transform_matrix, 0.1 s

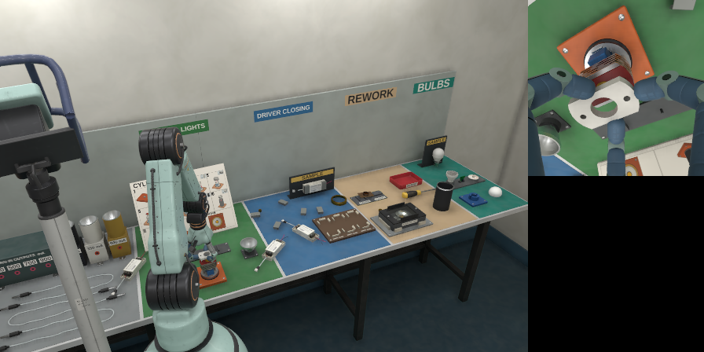R 321 -125 104, 2 -1 -100, 85 53 1, 39, tips 0 -29 132, 22 13 132, -24 14 132. Base. Camera -834 -16 1082, 83 -26 -49, -33 -94 -5
matrix: -0.527 0.850 0.021 0.321 0.850 0.527 -0.006 -0.125 -0.016 0.014 -1.000 0.104; gripper: 0.039; thumb: 0.000 -0.029 0.132; index: 0.022 0.013 0.132; middle: -0.024 0.014 0.132
base: 0.000 0.000 0.000

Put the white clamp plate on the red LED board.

matrix: -0.529 0.848 0.024 0.320 0.848 0.530 -0.004 -0.125 -0.016 0.018 -1.000 0.103; gripper: 0.025; thumb: 0.000 -0.023 0.129; index: 0.020 0.011 0.131; middle: -0.018 0.006 0.128
